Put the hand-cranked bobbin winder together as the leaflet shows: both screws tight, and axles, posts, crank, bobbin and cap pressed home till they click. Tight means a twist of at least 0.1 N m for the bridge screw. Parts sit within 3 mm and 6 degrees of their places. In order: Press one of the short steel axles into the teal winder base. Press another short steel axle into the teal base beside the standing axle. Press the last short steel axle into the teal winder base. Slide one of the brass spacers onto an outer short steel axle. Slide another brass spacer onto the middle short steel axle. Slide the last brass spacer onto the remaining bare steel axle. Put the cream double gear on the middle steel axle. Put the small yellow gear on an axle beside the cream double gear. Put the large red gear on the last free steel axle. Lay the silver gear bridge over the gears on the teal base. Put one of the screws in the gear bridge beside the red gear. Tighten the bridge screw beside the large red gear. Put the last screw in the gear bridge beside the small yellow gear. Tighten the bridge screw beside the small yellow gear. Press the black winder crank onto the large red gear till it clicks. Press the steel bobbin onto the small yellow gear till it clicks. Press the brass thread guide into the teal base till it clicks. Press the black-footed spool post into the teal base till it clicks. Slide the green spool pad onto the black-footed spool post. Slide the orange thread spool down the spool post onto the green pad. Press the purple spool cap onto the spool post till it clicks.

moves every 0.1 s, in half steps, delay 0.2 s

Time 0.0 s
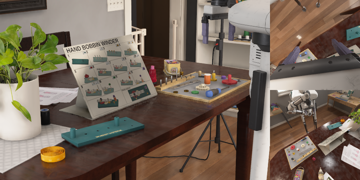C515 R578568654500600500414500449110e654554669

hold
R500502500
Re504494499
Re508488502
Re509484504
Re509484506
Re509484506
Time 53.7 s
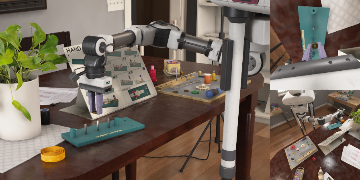C515 R464624616499600502418498557020e523568683

R479504482500494502500
hold
hold
hold
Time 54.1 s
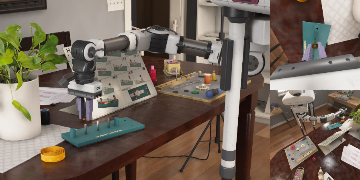C515 R459626610499600502415498553020e521569675

R500500500
R500504500
R500510500
R498512502
R498512502498500500500
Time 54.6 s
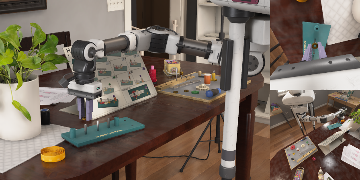C515 R459626610498600502415498553020e521570675

R500512500
R500512500
R500512500
R500510500
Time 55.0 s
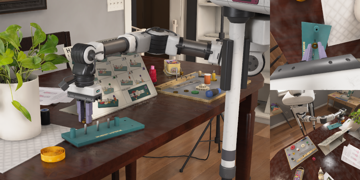C515 R459629611499600501415498553020e521571676

R500510500
R500512500
R500512500
R500512500
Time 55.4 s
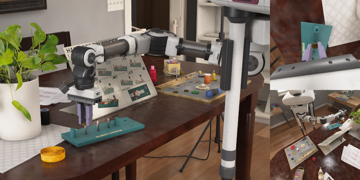C515 R459631611499600501415498553020e521572676

R500512500
R500512500
R500510500
R500510500
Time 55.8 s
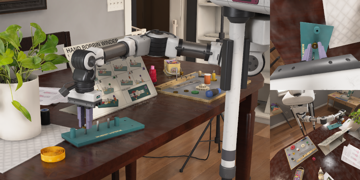C515 R459634611499600501415498553020e521574676

R500512502
R500512500
R500512500
R500512500
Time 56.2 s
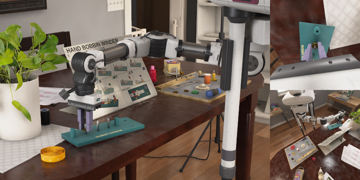C515 R459636611499600501415498553020e521575676

R500512500
R500510500
R500510500
R500508500
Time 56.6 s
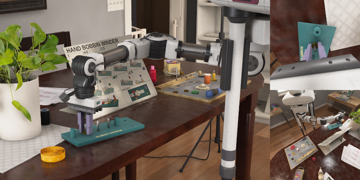C515 R459639611499600501415498553020e520576676

hold
hold
R500504500
R500502500500500500512
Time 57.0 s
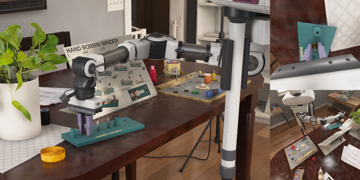C515 R459639611498600501415498553020e520576676

R500500500
hold
hold
hold
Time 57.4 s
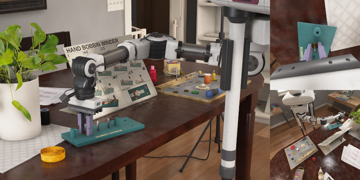C515 R459639611498600501415498553032e520576676

hold
R500476500
R502450502500500500504
R513432519500504500500
R529434538500508498500
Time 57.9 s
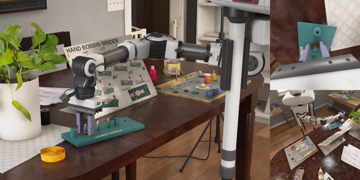C515 R459636611498600501415498553036e521573677

R545450562500512498500
R558472579500514500500
R564482586500516500500
R564484586500516498500
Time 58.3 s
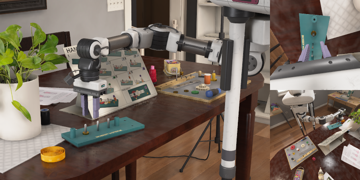C515 R466624621499600501419498558036e526566692

R564484586498516498500
R564484586498516498500
R564484588500518498500
R564484586500518498500e570490579
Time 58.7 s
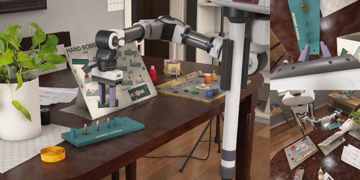C515 R480620639499600501426498568036e538561712

R564484586500516498500
R564486586500516498500
R564490588500516498500
R564496588498518500500
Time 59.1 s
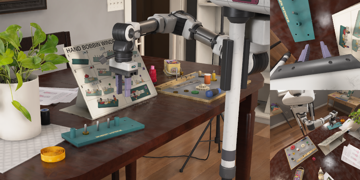C515 R494617658499600501435498576036e554559728

R564500588498518500500
R564500586500516498500
R564502586500516498500
R564500586500516498500
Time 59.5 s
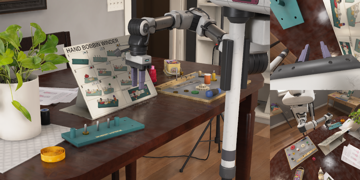C515 R508616677499600500446499584036e575559741

R564500588500516498500
R564500588500516500500
R564502586500518500500e609518518
R564500586500518498500e604520511
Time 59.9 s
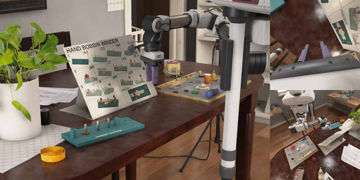C515 R522616695499600500456499590036e599561748

R564500588500516498500
R564502588500516498500
R564504586500516500500
R562508586500516500500
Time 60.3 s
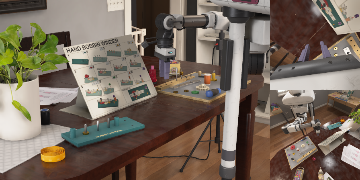C515 R536616714500600500468500595036e621565749

R561522584500516498500
R560536579500516498500
R556542576500514500500
R551538569502514500500
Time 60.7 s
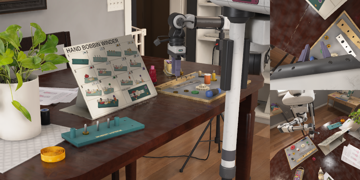C515 R549619732500600500480500598036e640570745

R542530555502510500500
R529522540500508498500
R514512521
hold
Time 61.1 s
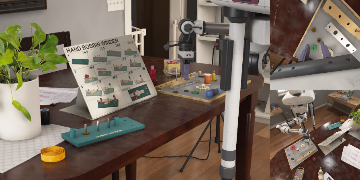C515 R559627746499600500488500599036e650575742

hold
hold
R500500500
R500502500
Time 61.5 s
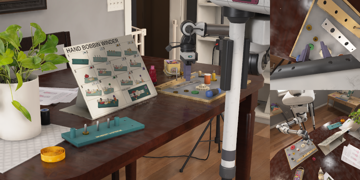C515 R561628748500600500490500599036e650575741

R500518502
R500536502
R500548502
R500552502
R500546502
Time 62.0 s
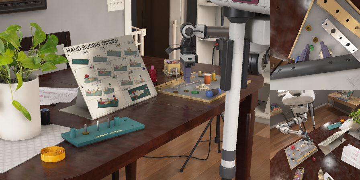C515 R560633748500600500490500599036e650578742

R500534502e500526502
R500518500e502516500
hold
hold
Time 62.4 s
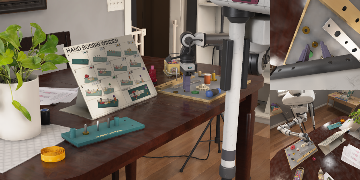C515 R560642748500600500490500599036e650583742

R500498500500500502464
hold
R500500500500500500500
hold
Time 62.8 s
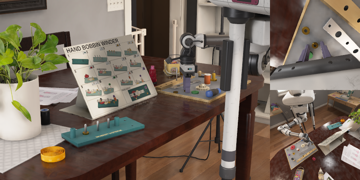C515 R560642748499600500490500599036e651583742

hold
hold
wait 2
R498476498
R495450493500498500500
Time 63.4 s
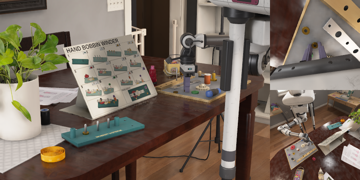C515 R560642748500600500490500599021e650583742

R481434474500494500500
R465432450500490500500
R454434436500486500500
R451438429500484500500
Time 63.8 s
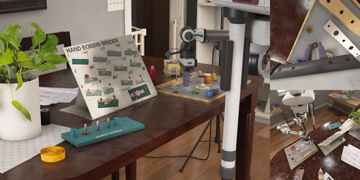C515 R558631744499600500487500599021e647576743

R447444426500484500500
R446452424500482500500
R443470419500482500500
R440486414500482500500
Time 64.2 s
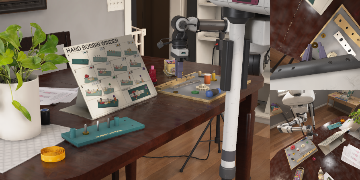C515 R547618729500600501475499597021e633567747

R438496412500480500500
R438500412500480500500e398490508
R438500410498480500500
R438500410498482502500
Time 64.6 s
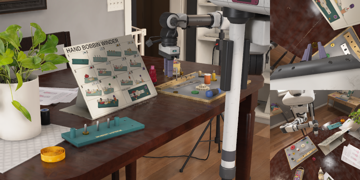C515 R534615711500600501461499592021e612563749

R438500412500482502500
R440500414500480500500
R438500412500480500500
R438500412500480502500
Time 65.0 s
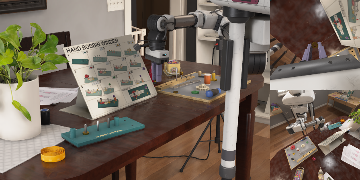C515 R520615691500600501449499586021e588560746

R438500412500480502500
R438500412500482502500
R438502412500482502500
R440504413500480500500
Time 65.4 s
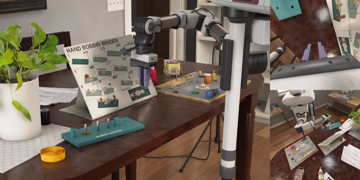C515 R507615672500600501437499577021e566558736

R440510413500480500500
R438518414500482502500
R440520414500482502500
R440520414500480502500
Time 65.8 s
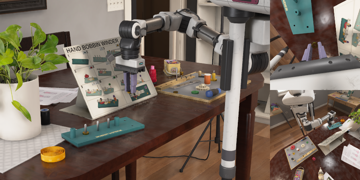C515 R493617653500600501426499567021e547560722

R440520414500480502500
R440522414500482502500
R441520419500482502500
R445518426500484502500
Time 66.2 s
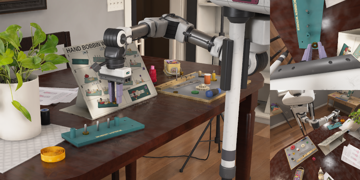C515 R480621635500600501417499556021e533564704

R457514440500486502500
R469510459500490502500
R484506480
hold
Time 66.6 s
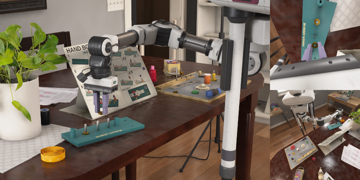C515 R470625620499600501411499546021e525567689

R500500500
hold
R500500500
R500504500
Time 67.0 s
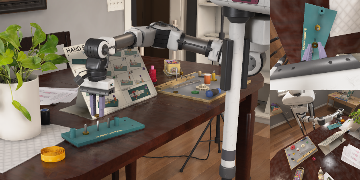C515 R469625618499600501411498545021e525567689

R500508500
R500512500
R500512502
R500512502
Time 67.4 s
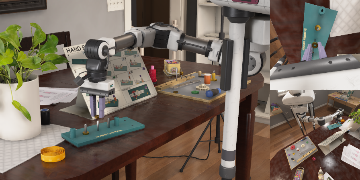C515 R469627618499600501411498546021e525568689

R500512500
R500512500
R500512500
R500512500
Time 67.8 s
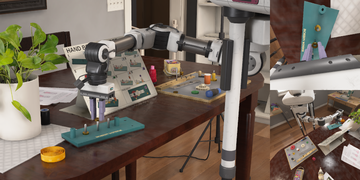C515 R469630618499600501411498545021e525569689

R500510500
R500510500
R500512500
R500512500
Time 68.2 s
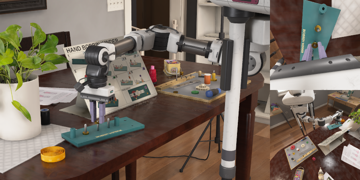C515 R469632619499600501411498546021e524570689

R500512500
R500512500
R500512500
R500510500
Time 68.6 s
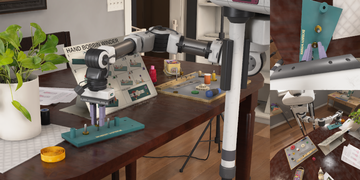C515 R469635619499600501411498546021e524572689

R500510500
R500512500
R500512500
R500512500
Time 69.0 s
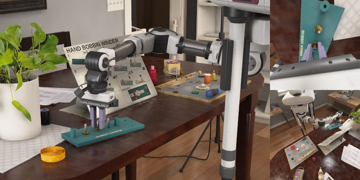C515 R469637619499600501411498546021e524573689

R500512500
R500512500
hold
R500500500
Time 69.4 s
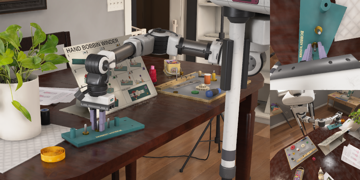C515 R469639619498600501411498546021e524574689

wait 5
R500502500500500500511
hold
hold
hold
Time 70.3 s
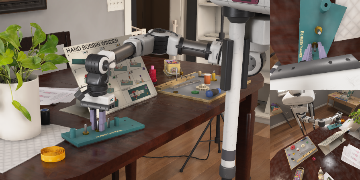C515 R469639619498600501411498546021e524574689

hold
hold
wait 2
R500474500
R504446503500500500504
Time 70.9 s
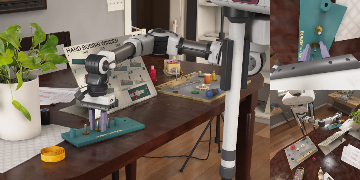C515 R469639619498600501411498546032e524574689

R514434521
R528436544500502498500
R541452569500506498500
R553470584500506500500
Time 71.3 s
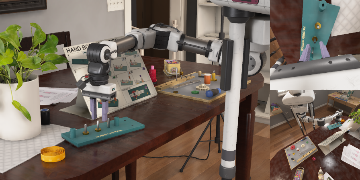C515 R472626623499600501411498546032e527567694

R557478591500506500500
R557480591500506498500
R557480591500506498500
R557480591500506498500
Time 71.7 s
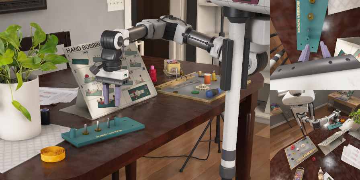C515 R483621642498600501413498550036e539562713

R557480593500506498500
R559484593498506498500
R559490593500506498500
R559496593500506498500
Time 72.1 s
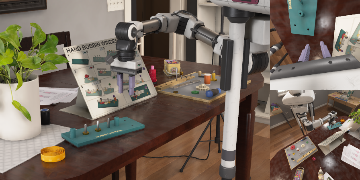C515 R496616662499600501416499554036e555560729

R557500593500506498500
R557500593500508498500
R559500593500506500500
R559500591500506500500
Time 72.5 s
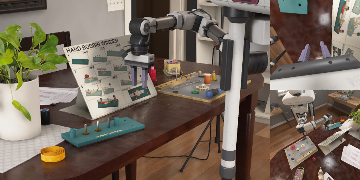C515 R509616682500600501419499558036e576560742

R559502591500506498500
R557500593500506498500
R557500593500506498500e598522518
R557500593500508498500
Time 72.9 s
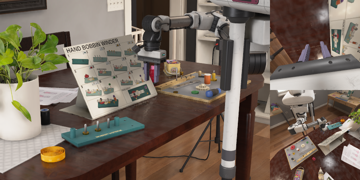C515 R521616702500600501421499562036e598563748

R557500593500508498500
R559502591500506500500
R557508591500506500500
R556518589500506498500
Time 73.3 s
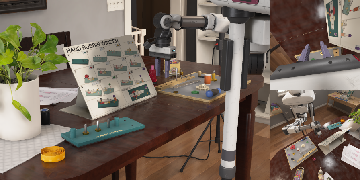C515 R534616721500600500424500566036e619568750

R549538579500506498500
R542552567
R531548551500504500500
R522534535
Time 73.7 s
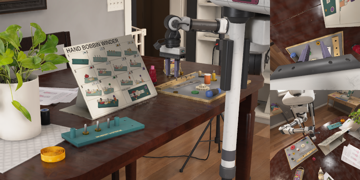C515 R545623739500600500427501568036e634574748

R513518517
hold
R500500500
hold
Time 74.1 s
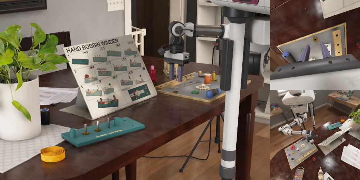C515 R548628743500600500428501569036e637577747

R498502500
R498518500
R500536500
R500548500
R500550500502500500500
